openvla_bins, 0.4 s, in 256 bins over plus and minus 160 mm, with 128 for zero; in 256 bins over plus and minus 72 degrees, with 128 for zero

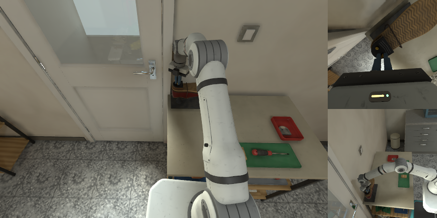R 85 -165 939, 0 64 77, 85 40 -34, 8. Base. Head 5 50. Camera 820, 0 -64 -77

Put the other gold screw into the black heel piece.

128 133 134 128 128 128 13 128 128 128 128 128
